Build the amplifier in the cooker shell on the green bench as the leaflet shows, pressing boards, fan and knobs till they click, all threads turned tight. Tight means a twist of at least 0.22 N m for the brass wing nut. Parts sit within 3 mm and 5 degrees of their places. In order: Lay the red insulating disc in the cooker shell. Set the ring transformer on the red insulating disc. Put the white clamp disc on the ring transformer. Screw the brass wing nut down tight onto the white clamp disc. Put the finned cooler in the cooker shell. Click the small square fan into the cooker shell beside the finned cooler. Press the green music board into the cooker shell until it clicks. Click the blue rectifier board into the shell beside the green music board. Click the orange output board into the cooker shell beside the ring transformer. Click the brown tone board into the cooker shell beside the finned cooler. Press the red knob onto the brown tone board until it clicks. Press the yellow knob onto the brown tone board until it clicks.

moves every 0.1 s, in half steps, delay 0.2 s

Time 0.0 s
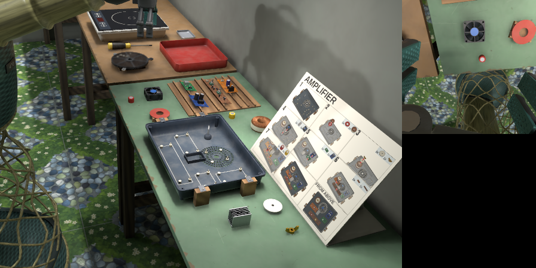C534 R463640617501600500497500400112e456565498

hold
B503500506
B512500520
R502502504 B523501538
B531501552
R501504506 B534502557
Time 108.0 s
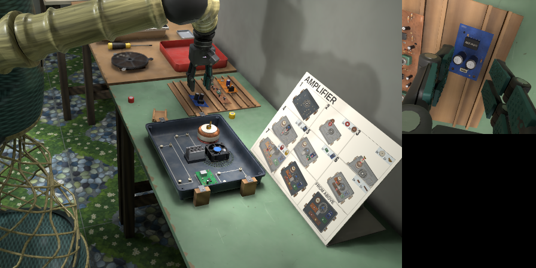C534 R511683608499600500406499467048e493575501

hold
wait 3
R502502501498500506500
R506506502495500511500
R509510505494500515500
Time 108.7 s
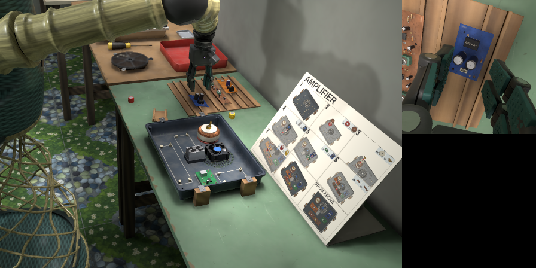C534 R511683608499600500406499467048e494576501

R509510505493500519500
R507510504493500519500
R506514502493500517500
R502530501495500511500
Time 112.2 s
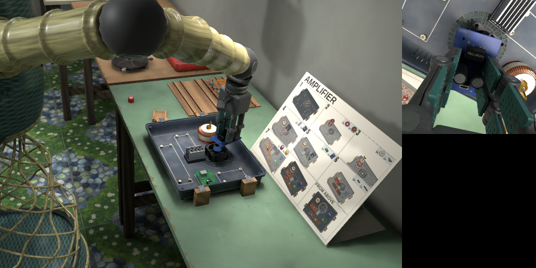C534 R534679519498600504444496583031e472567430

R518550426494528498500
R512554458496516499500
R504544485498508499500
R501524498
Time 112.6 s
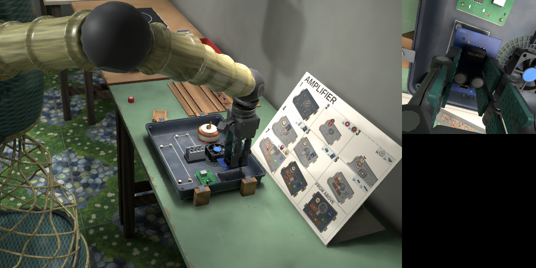C534 R538688502499600501462499593031e469571423

hold
hold
hold
hold
hold
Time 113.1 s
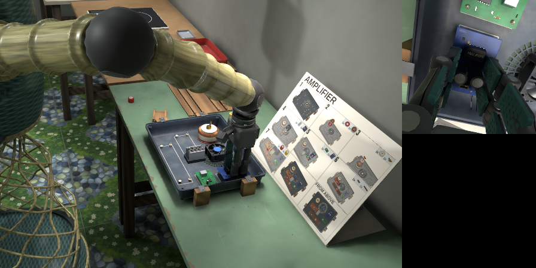C534 R539691501500600501464499593031e470572424

R499498504
hold
hold
hold
R498502499
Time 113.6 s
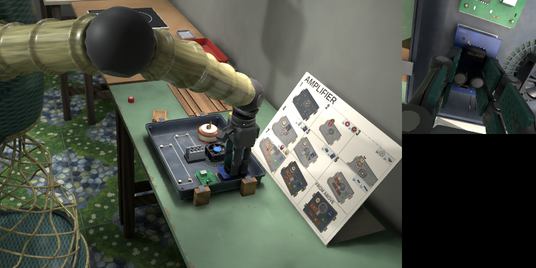C534 R539691502500600501464499593031e470572424

R498504499498502499500
R500506500
R499508502
R500510500
R500510500
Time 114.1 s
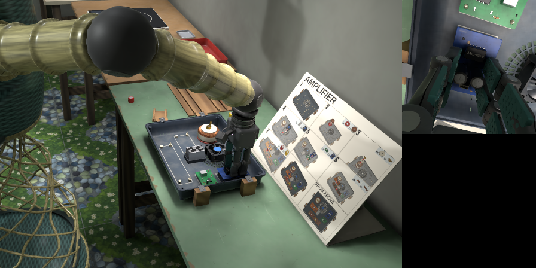C534 R539693502500600500464500593031e470572425

R499508502
R499506502
hold
hold
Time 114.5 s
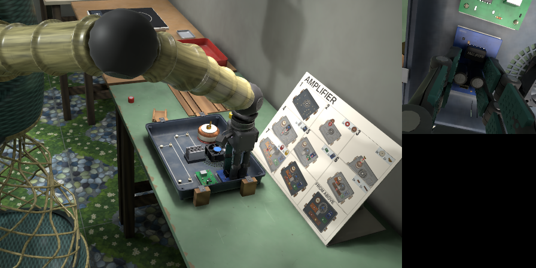C534 R538695502500600500464500593031e471573425

R500510500
R500514500
R498520499
R498524499
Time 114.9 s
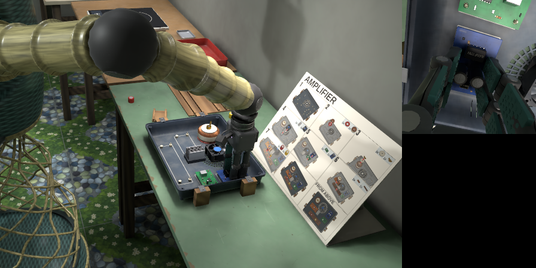C534 R539695502500600500464500593031e471573425

R498528499
R498532499
R498532499
hold
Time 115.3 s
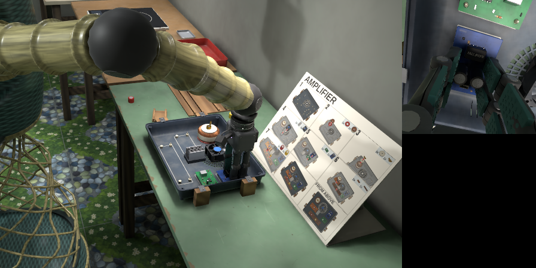C534 R539695502501600500465501594031e471573425

hold
R498524499
R498520499
R498514499
R498508501
R498502501
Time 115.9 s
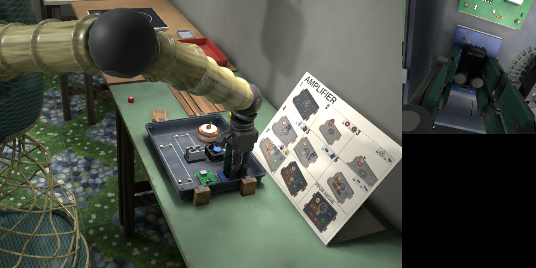C534 R539695502501600500465501594031e471573425

R498496501
hold
hold
R498498501501500502510
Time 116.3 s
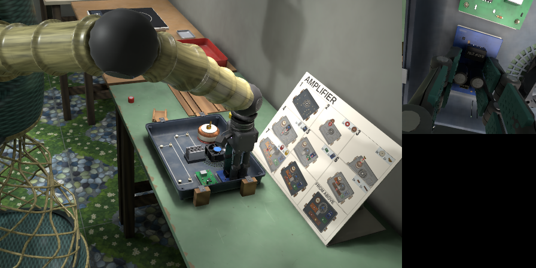C534 R539695502501600500465501594031e471573425

R499498504501500502507
R499500504
hold
hold
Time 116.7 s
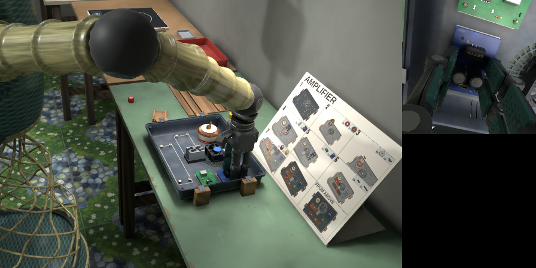C534 R539695502500600500465500594038e471573425

hold
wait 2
R500476500
R499450502
R499426518500494500500
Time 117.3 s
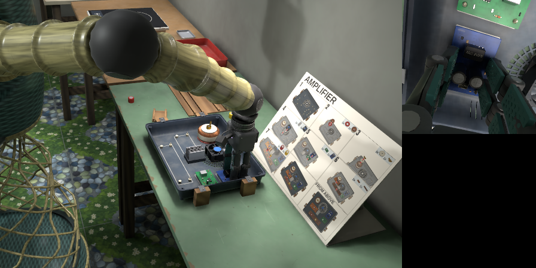C534 R539694502500600500465500594038e471572425

R497420541498488499500
R502440577498480499500
R502470608500474500500
R502490623500468500500
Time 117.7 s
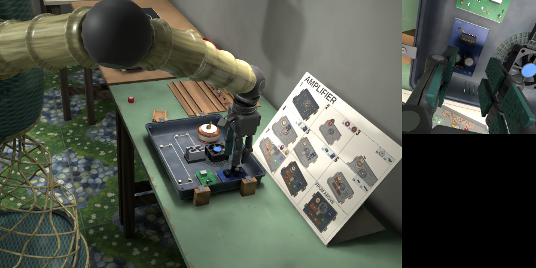C534 R538679508500600500459500591038e470565429

R502498623500464500495
R500500622500462500500
R502500623500460500500
R501500625500458500500
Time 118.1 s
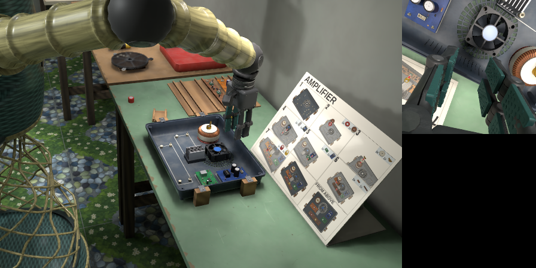C534 R539677534500600499438500578033e480565448

R501500625502456499500
R500500622502454499500
R502500623502454499500
R502500623500456500500
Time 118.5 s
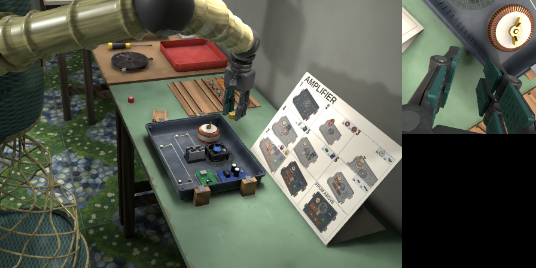C534 R539677564500600499413500550033e488568468

R502500623500456500500
R502500623502456499500
R502500623502456499500
R502500623501458498500
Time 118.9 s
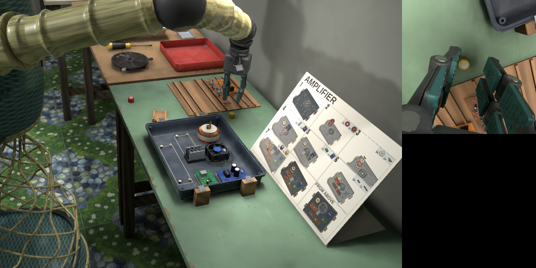C534 R540677588499600499403500523033e493574490

R502500623501460498500
R500500622501462498500
R502502621502466499500
R502506613502472499500
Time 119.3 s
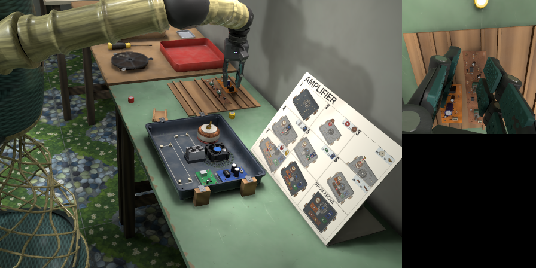C534 R540677615500600499400500491033e494582514

R502512598501478498500
R502524563501484498500
R500532529
R503522505502498499500
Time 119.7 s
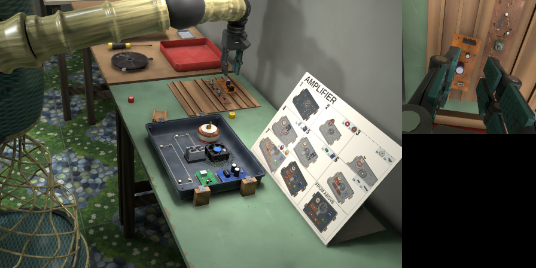C534 R540679638500600499404499471033e492591533

hold
hold
hold
R500500500
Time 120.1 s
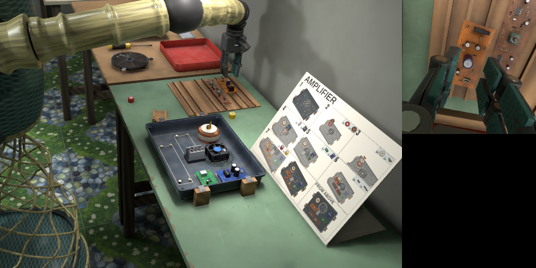C534 R540683640500600500405500469033e492593534

hold
R501500498
Re498492501
hold
R500500500
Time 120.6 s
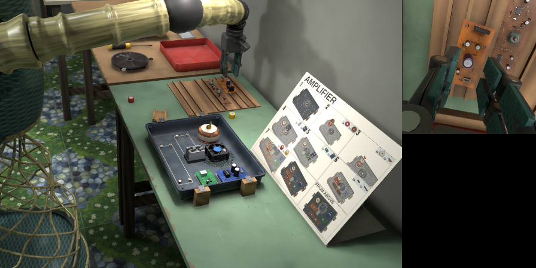C534 R540683640500600500405500469033e492592534

hold
hold
R499520502
R501538502498502501500
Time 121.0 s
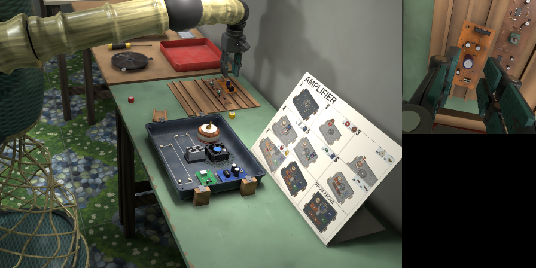C534 R541683640500600500405500469033e492592534

R501544502
R499534502
R498518499
R500504500501500498475
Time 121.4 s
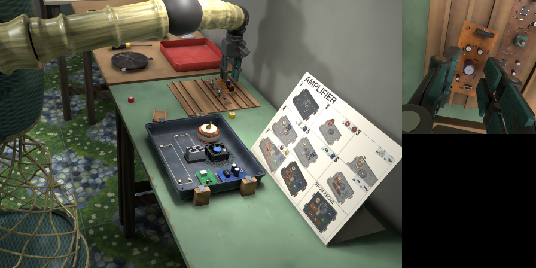C534 R541691640499600499405499470033e492597537

hold
hold
hold
hold
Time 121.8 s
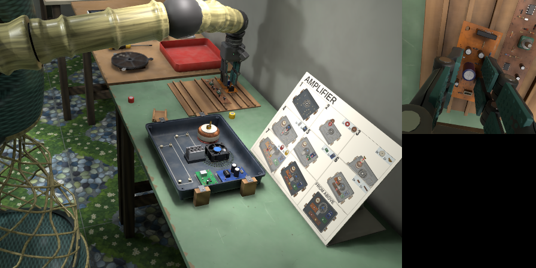C534 R541692640500600499405500470011e492597537

hold
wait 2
R501478498
R498454493
R489432472
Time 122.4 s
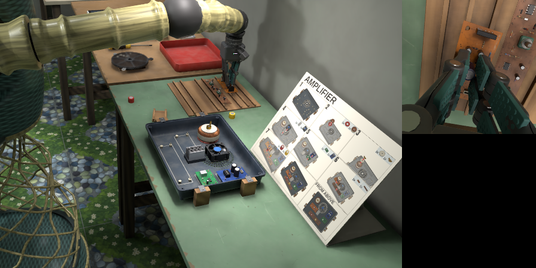C534 R541691640500600499405500470011e492597536

R477430446
R469448415501498502500
R462474394
R459490385499498502500
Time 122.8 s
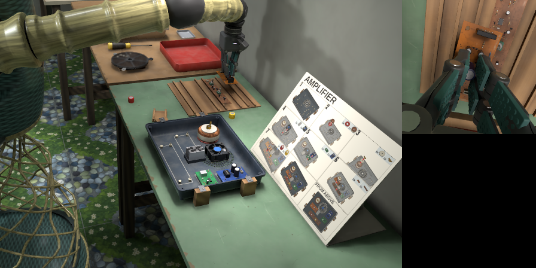C534 R537677629501600500405501469011e493584522

R457498383
R457500385499498504500e495464389
R457500385499496504500e490468392
R457500383e485472388
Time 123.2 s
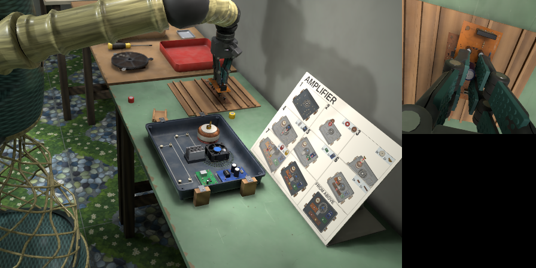C534 R528676604500600501405501468011e494576497

R456500382e481480387
R456500382499498502500
R457500385
R457500385498498501500
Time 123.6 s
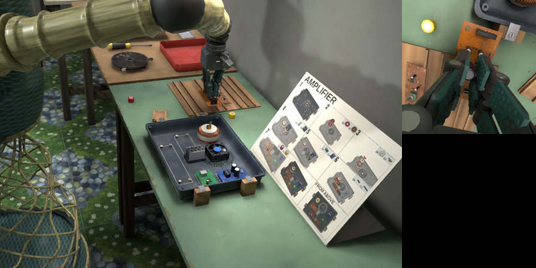C534 R519676579500600501406500466011e490571472

R457502385498498501500
R457506383499496502500
R458512387
R464532405
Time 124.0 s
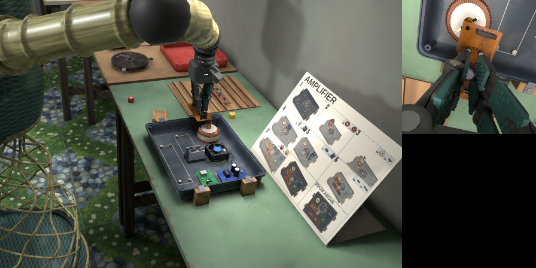C534 R510676554500600501406500465011e482569447

R473552431
R484556460
R494546484
R499526496
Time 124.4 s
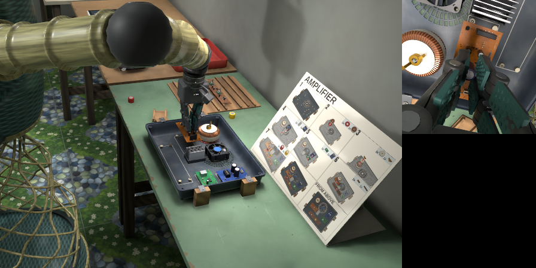C534 R504687538499600501407499464011e477573434

hold
hold
hold
hold
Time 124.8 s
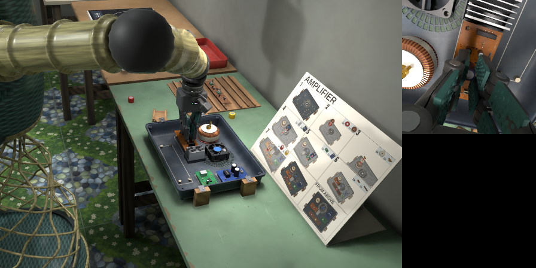C534 R504689538499600501407499464011e477575434

R499498502
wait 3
R501502502498498499500
R501504502
R501506502
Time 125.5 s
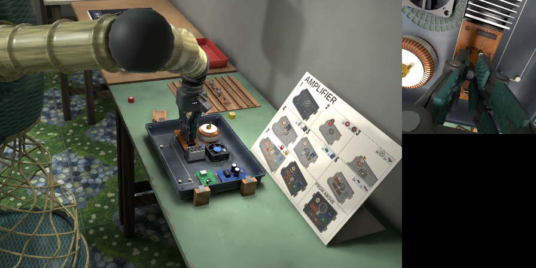C534 R504689538499600500407499463011e478575435

R500508500
R500510500
R500510500
R500508500
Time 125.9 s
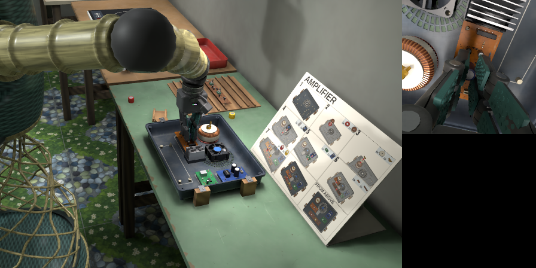C534 R504691538499600500407499463011e478575436

R499508502
hold
hold
hold
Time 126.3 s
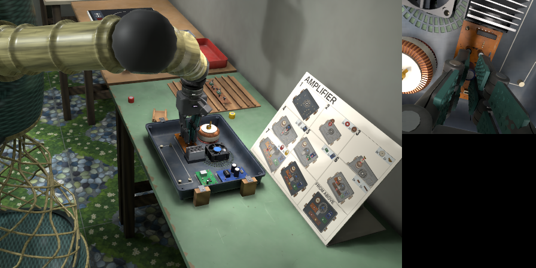C534 R504692538500600500407500463011e479576436

R500510500
R500514500
R500518500
R500522500
R500528500
R500532500
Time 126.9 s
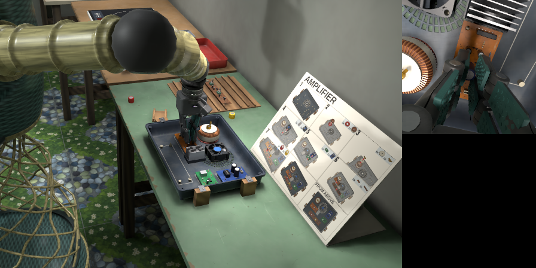C534 R504692538500600500407500463011e479576436

hold
hold
hold
R500524500
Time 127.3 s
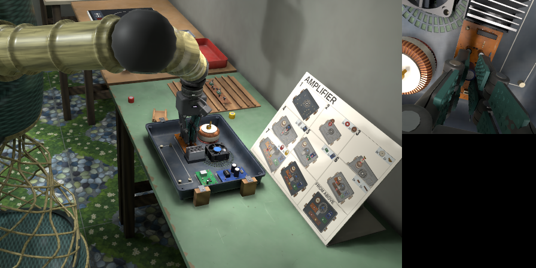C534 R504692538500600500407500463011e479576436

R500518500
R500512500
R500508500
R500502500
R500498500
